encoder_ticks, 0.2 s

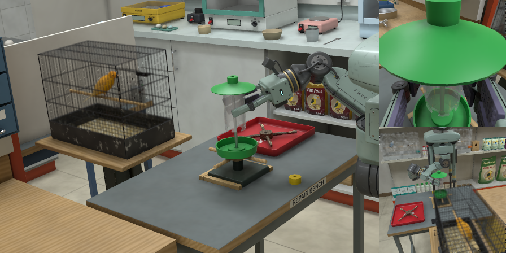R joints 83 71 -59 104 -56 67 -41, 728 -113 192, 51 80 -31, 85 -53 1, 54. Torso joints 616. Base. Camera -331 1054 701, 69 -65 -33, -71 -70 -9
2992,2859,1377,3236,1413,2813,1586,54,616,0,0,2048

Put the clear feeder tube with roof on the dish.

2990,2853,1371,3232,1412,2818,1580,53,616,0,0,2048
